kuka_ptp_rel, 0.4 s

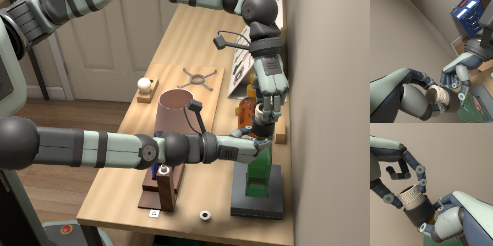R joints 89 -17 47 45 -8 24 30, 663 244 988, 25 95 -20, 97 -26 -1, 14, tips 13 21 104, 13 58 105, 5 38 53, -8 36 46. L joints 119 18 1 44 -40 -51 -32, 664 246 1047, 0 1 -100, -63 78 0, 30, tips 13 -17 105, 20 -59 105, 5 -60 105, -8 -35 48. Torso joints 726. Base. Camera 829 -372 1545, -38 67 -64, 89 46 -5

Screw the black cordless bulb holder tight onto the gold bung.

R: PTP_REL {A1 0.07, A2 0.02, A3 0.01, A4 0.21, A5 0.00, A6 0.17, A7 -0.03}
R: GRIP(0.0)
L: PTP_REL {A1 -7.57, A2 1.87, A3 12.30, A4 -12.27, A5 1.86, A6 -13.29, A7 -8.14}
L: GRIP(14.9)
L: SET_ring({ring_x -1.0, ring_y -0.9, ring_z -0.9})
